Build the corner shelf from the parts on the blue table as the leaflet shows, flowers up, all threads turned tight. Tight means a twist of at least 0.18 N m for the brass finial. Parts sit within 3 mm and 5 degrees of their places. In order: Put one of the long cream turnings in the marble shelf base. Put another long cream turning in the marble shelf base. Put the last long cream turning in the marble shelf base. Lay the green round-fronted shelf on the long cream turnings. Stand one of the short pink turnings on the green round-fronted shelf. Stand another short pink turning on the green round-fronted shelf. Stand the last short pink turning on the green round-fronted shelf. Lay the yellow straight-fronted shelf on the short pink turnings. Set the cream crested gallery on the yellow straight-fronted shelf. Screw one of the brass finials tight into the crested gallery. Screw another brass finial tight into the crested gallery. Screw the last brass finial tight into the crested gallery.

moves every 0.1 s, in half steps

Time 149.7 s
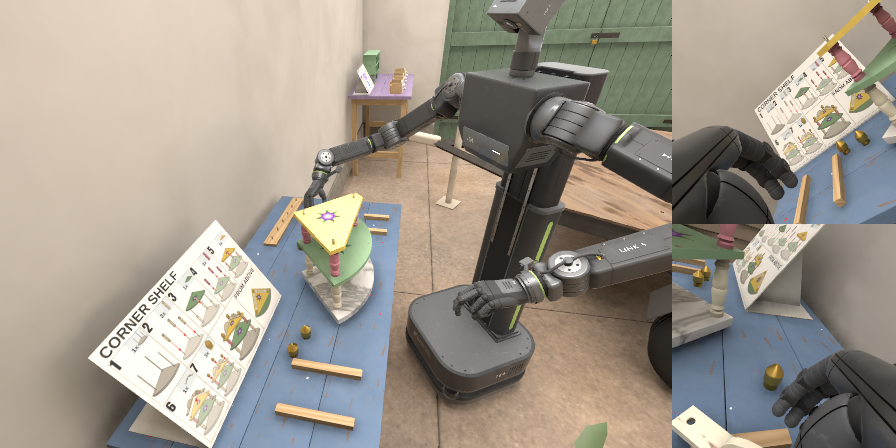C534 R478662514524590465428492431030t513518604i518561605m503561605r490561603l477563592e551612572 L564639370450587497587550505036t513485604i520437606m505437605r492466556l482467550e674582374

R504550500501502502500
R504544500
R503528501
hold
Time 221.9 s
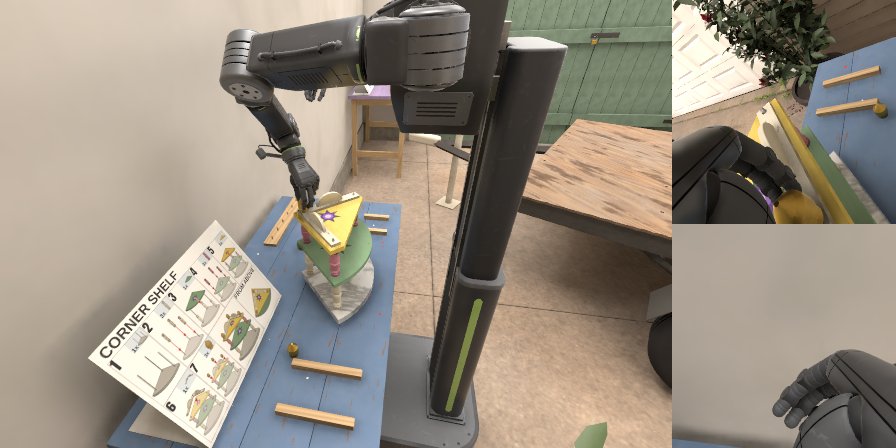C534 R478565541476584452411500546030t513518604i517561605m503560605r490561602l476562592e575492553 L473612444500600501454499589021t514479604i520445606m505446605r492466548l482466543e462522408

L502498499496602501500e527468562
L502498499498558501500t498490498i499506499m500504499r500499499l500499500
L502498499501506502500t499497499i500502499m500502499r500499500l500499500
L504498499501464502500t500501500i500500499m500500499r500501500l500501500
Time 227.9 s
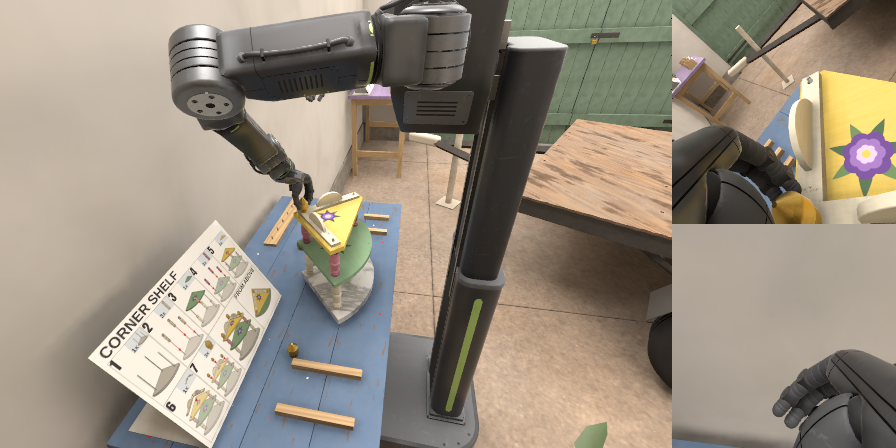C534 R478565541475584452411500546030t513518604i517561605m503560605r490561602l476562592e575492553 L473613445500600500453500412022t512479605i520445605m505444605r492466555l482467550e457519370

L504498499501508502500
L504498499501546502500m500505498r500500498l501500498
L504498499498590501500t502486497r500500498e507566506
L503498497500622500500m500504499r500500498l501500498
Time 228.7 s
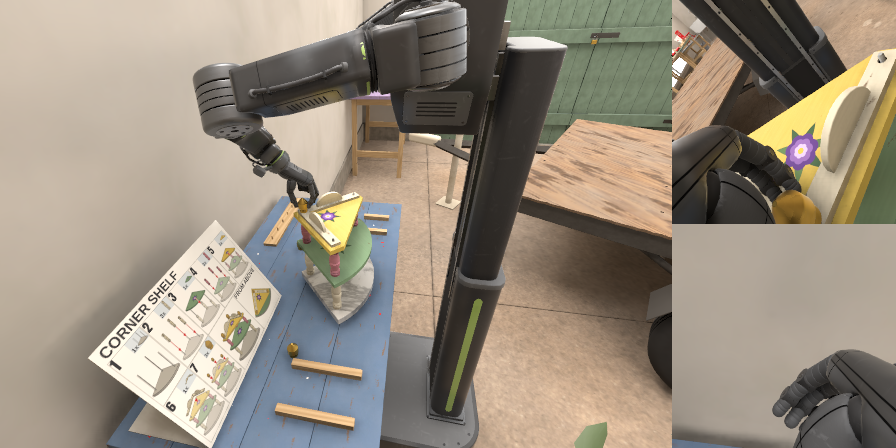C534 R478566542476584452411500546030t513518604i517561605m503560605r490561602l476562592e575492553 L473613444499600501400499505021t513478605i520445605m505445605r492467550l482467545e458531383

L504496499498644501500e515474629
L504496499498644501500t500486496r500499499l500499499e522458630
L504496499498644501500e529444626
L504498499496642501500e536442615
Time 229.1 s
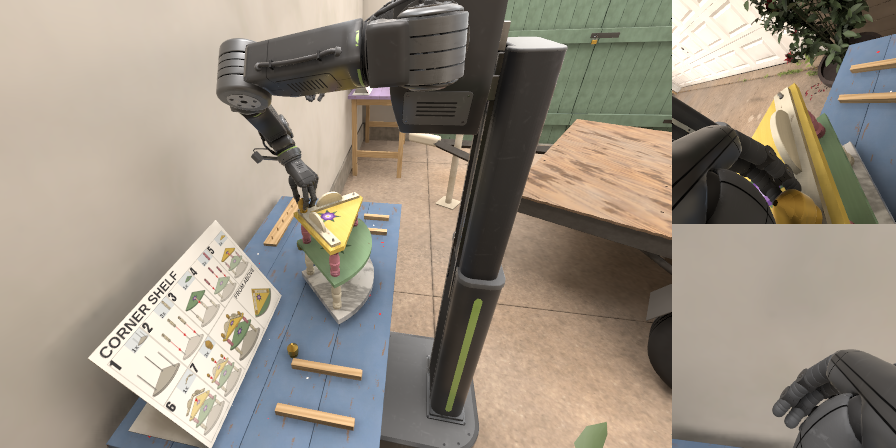C534 R478565541476584452411500546030t513518604i517561605m503560605r490561602l476562592e575492553 L473613445500600501437499578021t514478605i521445605m505445605r492466548l482466543e461525404

L504496499496636501500e535452596
L504496499496602501500t498487496i498507498r499499499l500499500
L503496497498558501500t498491498i499506499m500503499
L503496497500506500500t499497500i500502500m500501500r500500499
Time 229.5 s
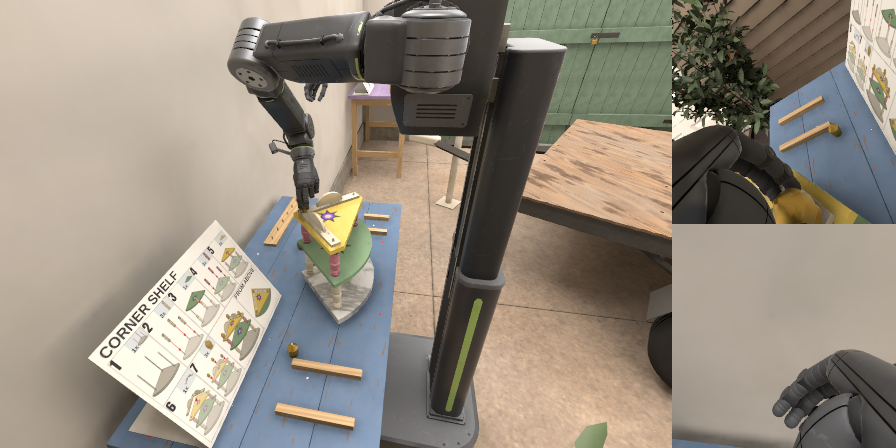C534 R478565542475584452411500546030t513518604i517561605m503560605r490561602l476562592e575493552 L473613445500600500485500599021t514478605i521444606m505444605r491465548l482466543e465519415

L503498497500464500500t500501500i501500500m500500499r501501501l500501500
L504498499500424500500t500501500i500499500m500499500
L501498497500396500500t500502500i500498500m500498500
L501498497500380500500t500502499i499498499m500497500e474546424
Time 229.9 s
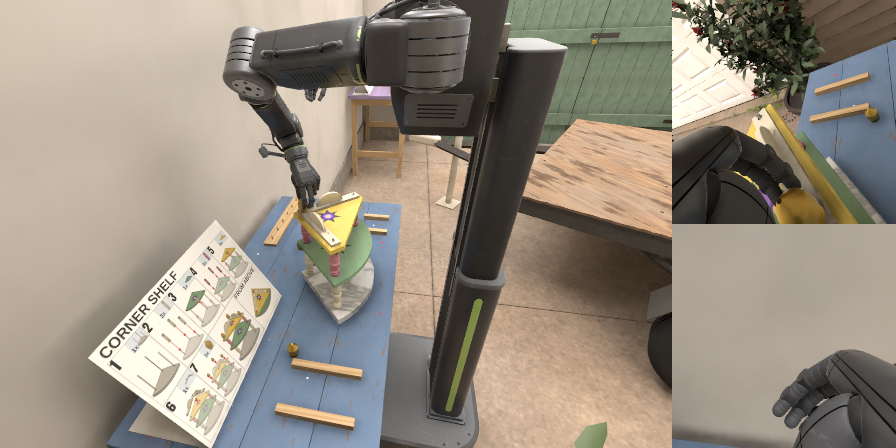C534 R478565542475584452411500546030t513518604i517561605m503560605r490561602l476562592e575493552 L473612445499600500444500583025t513480605i521442606m505443605r493466549l482467543e463522410

L499500496502374499500t500504500i500497500m500496500
L498500494502372499500i500497500e476526406
L500500496502372499500t500502500i500498500r500500501l500500501
L503498497500372500500i499499500r499500503e485520390
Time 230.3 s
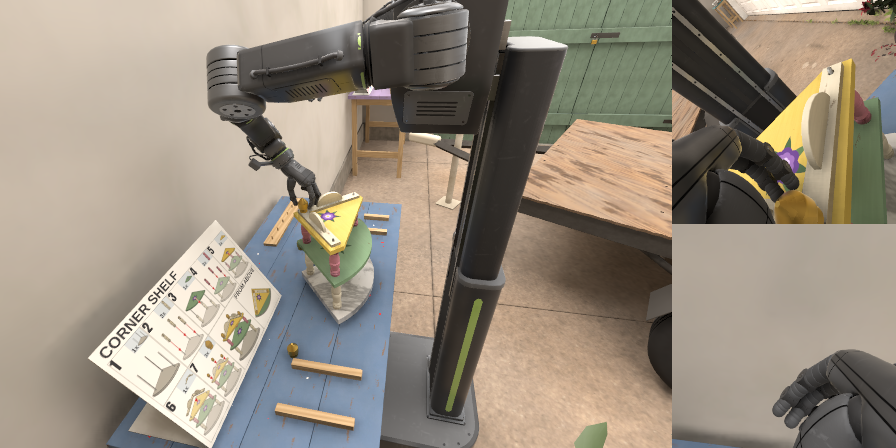C534 R478565541475584452411500546030t513518604i517561605m503560605r490561602l476562592e575492553 L473613445499600500403499523031t513483605i521439605m505439605r493466549l482467544e459527395

L501498497502370499500t499499500r499501503l500501504
L501498497502370499500r500501503e494506391
L500498496502370499500r500499503
L500498496502372499500r500499503e498462420
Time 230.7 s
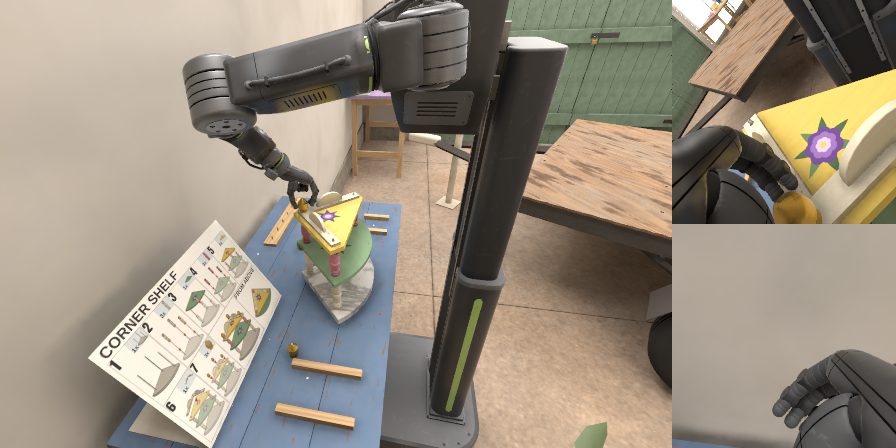C534 R478565541475584452411500546030t513518604i517561605m503560605r490561602l476562592e575492553 L473613445499600499409498458031t513482605i520439606m505439605r492467553l482468547e457528377

L501498497504378499500t500496500i500504500m500502500r500499503l501500503
L502496499504406499500t500494500i500506500m500505500e497454475
L504496499504440499500t500494500i500506500r500500501
L504498499504470499500t500499500i500506500m500505500
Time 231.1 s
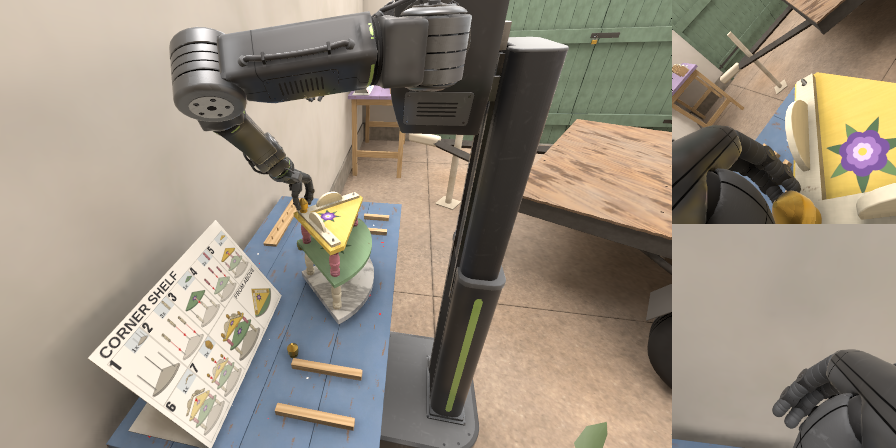C534 R478565541475584452411500546030t513518604i517561605m503560605r490561602l476562592e575493553 L473613445500600499450499413023t512480605i520444606m505444605r492466555l482468550e457520371

Lm500505500
Li500501499
Lt502494499i499503499m500500499
Lt502488498i499505499m500502499r500500499l500499499
Lt502487497i499506499m500503498r500500497l500500498
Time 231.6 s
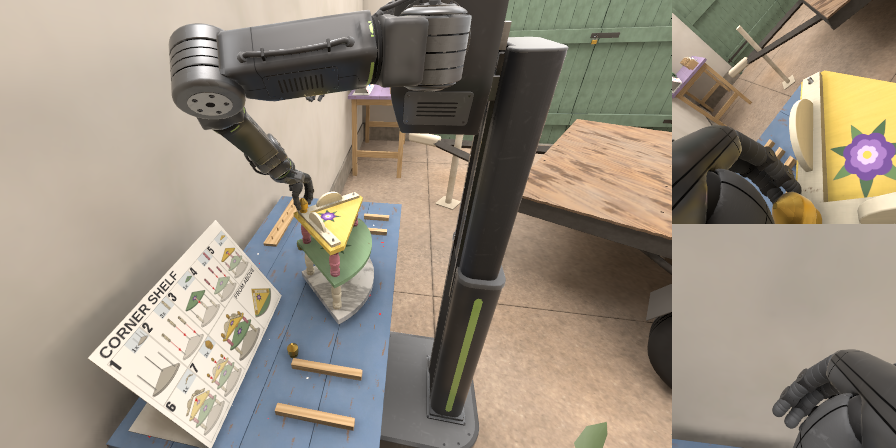C534 R478565541475584452411500546030t513518604i517561605m503560605r490561602l476562592e575492553 L473613445500600500453500412022t511480605i520446606m505445605r492466555l482468550e457519371

L503498497499524503500
L503498497499568503500t502489497l501500498
L503498497498608501500m500504499r500500498l501500498e507572519
L503498497499630498500t501488497i499507498r500500498
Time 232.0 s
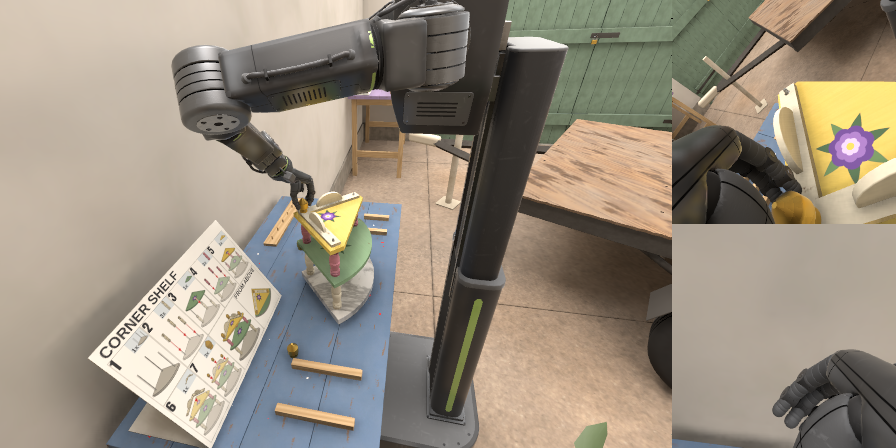C534 R478565541475584452411500546030t513518604i517561605m503560605r490561602l476562592e575492553 L473613444498600499428498431021t512479605i520445606m505445605r492466552l483467547e457526370

L504498499501638497500t501487497m500505498r500500498l500500498e503538588
L504498499501640497500i499508498r500500498l500500498
L502496499500618500500r500500498e505506600
L502496499498580501500r500500498l500500498
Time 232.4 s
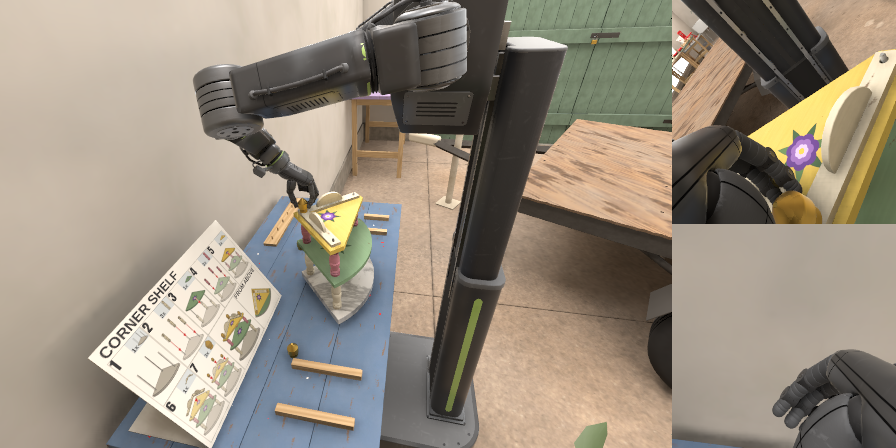C534 R478566542476584452411500546030t513518604i517561605m503560605r490561602l476562592e575492553 L473613445500600501400500502021t514479605i521446606m505446605r492466550l483467545e458531385

L504498499498544501500t499486497r499499498
hold
Lt497486496l500499499
hold
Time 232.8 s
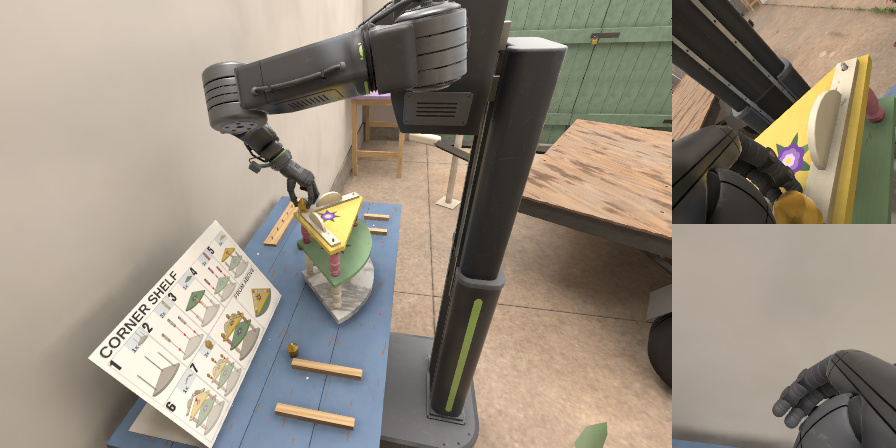C534 R478565541475584452411500546030t513518604i517561605m503560605r490561602l476562592e575492552 L473613445500600500402500521020t514479605i521446606m505446604r491465548l482467544e459531390

Lt497486496r500499499
hold
Lt498490497i499506498m500503499l500499500
Lt499496500i500502500m500501500l500499500
Lt500501500i500499500m500499500r500501501l500501500
Lt500501500i500498500m500498500l500501500
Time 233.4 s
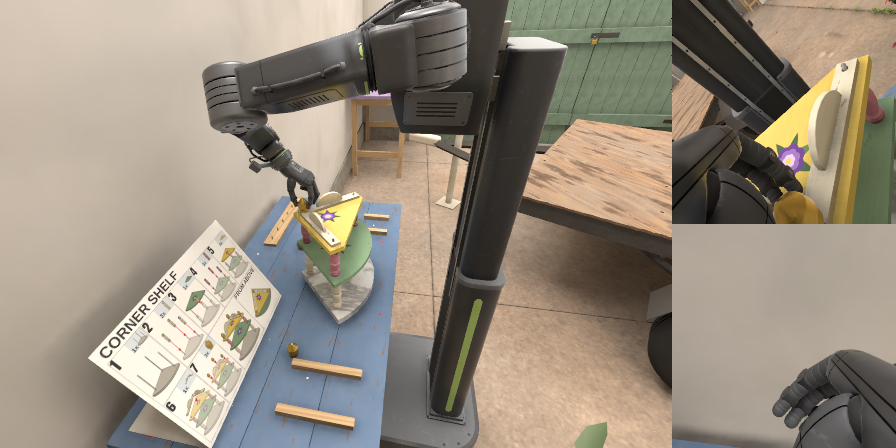C534 R478565541475584452411500546030t513518604i517561605m503560605r490561602l476562592e575492553 L473613445500600500402500521023t514481605i521445606m505446605r492465548l482466543e459531390

L501498497t500501500i500498500m500498500
Lt500502500i500497500m500497500
Lt500505499i500493499m500494500r500500501l501500501
Lt499504499i499493499m500494500r500500502l500500503
Lt499501500r500499504
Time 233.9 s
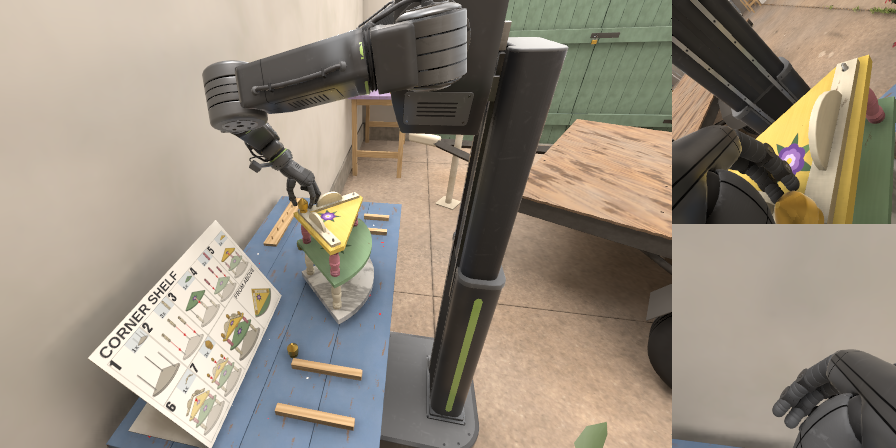C534 R478565541475584452411500546030t513518604i517561605m503560605r490561602l476562592e575492553 L473612445500600500402500521033t514485604i521439605m505440605r492466549l482467544e459531390

Lt499499500i499498500r500500504l500500504
hold
Ll501500503e504518492
Lr500500502e507536485
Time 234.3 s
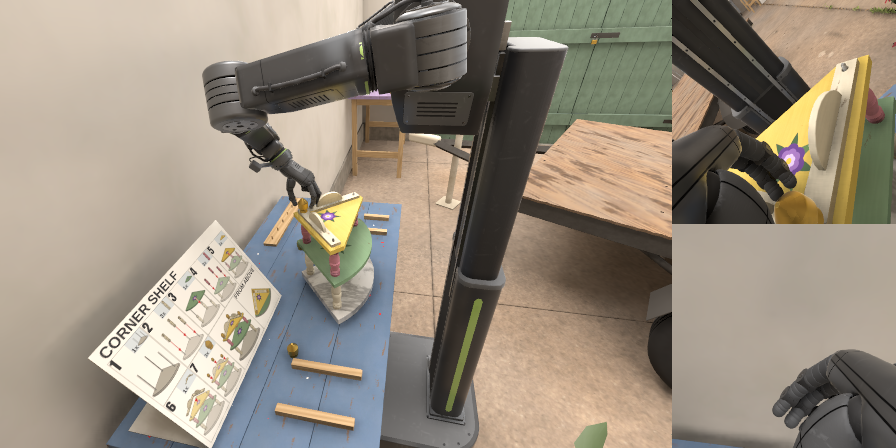C534 R478565541475584452411500546030t513518604i517561605m503560605r490561602l476562592e575492553 L473612445500600500402500521034t513484604i520437605m505438605r492466553l482467548e459532389

Le511552479
L501500497500494500500l500500501
L501498497501480502500r500501501
L501498497501458502500
